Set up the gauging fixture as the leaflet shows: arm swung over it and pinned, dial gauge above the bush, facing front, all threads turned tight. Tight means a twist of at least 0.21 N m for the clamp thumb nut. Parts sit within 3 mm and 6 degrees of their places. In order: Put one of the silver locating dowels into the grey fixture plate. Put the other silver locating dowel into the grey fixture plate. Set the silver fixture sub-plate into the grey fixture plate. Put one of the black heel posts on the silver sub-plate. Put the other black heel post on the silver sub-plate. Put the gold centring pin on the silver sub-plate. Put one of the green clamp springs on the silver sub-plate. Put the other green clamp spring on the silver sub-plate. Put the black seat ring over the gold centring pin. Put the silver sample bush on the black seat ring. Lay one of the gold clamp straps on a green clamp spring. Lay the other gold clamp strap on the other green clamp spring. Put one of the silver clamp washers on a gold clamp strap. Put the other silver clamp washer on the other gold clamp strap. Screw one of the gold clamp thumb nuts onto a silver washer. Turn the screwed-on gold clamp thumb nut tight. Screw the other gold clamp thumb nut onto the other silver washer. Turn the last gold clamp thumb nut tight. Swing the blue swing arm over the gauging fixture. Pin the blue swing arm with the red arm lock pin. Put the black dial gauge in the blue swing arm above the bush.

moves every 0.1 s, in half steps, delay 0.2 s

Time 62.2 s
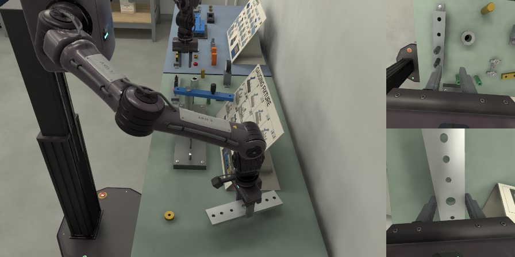C540 R543712406509600503463501593056e469614390 L495697585500600500600500497030e444594627

R387474495500470503500e419472440 L474534485500500500500
R386480507501468502500 L489520493
R387480521501468502500
R401474546500468500500
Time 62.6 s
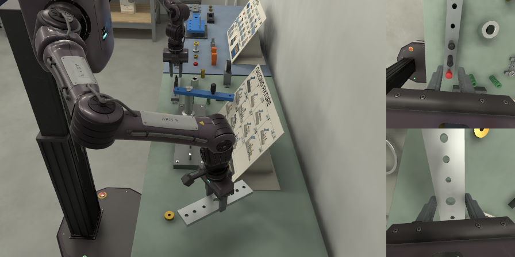C540 R519707405507600504443500582056e451608376 L489705580500600500600500497030e446596627

R418472574500466500500 L497498503
R449470598501466502500e514496504
R474470610500468503500e548502517
R497470615500468500500
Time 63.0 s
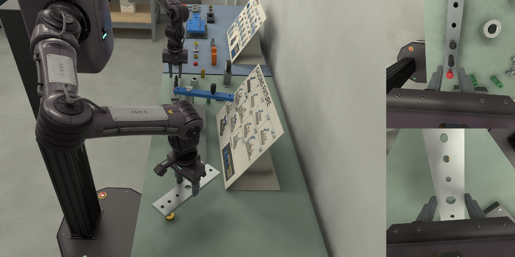C540 R501701419505600506424500565056e444605372 L488705580500600500600500497030e446596627

R505474615501468502500
R508474616503468500500
R510472614502468499500e592494561
R510472614502468499500e599464569
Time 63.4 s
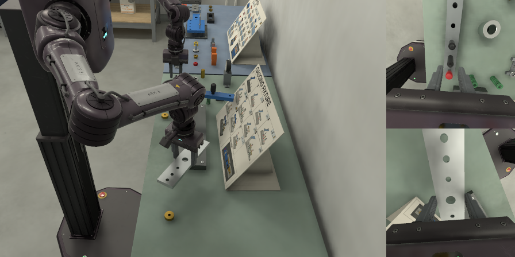C540 R501696444503600507411499545056e459608381 L489705581500600500600500497030e446596627

R510474614502468499500e592460577
R510480612502468499500e582470585 Le502506499
R509484610502468499500e571484592
R508494597502474499500e554500583
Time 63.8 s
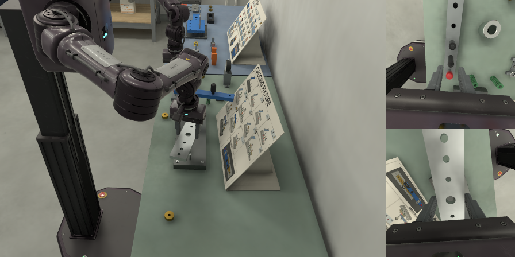C540 R504691470501600508402500521056e479601398 L489705581500600500600500497030e445596627

R505504581503480500500e539506572
R503514550503486500500
R501520523502490499500
R498514507
